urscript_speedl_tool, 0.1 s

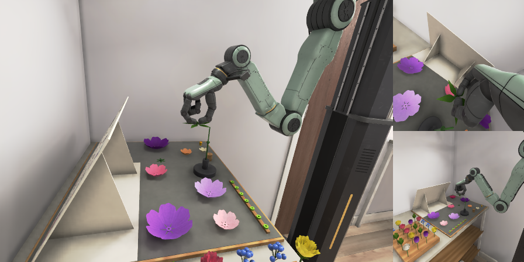R 16 178 630, -1 100 -1, -97 -1 -26, 0, tips 22 41 129, 25 67 131, 8 54 78, -14 50 69. Base. Camera 391, 3 31 95, 100 -9 0

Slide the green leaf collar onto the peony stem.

speedl(in_tool([-0.061, -0.091, 0.019, 0.00, 0.00, 0.00]), a=5)
rq_move(255)
set_thumb([0.000, 0.000, 0.000])
set_index([0.000, 0.000, 0.000])
set_middle([0.000, 0.000, 0.000])
set_ring([0.000, 0.000, 0.000])
set_base([0.000, 0.000, 0.00])
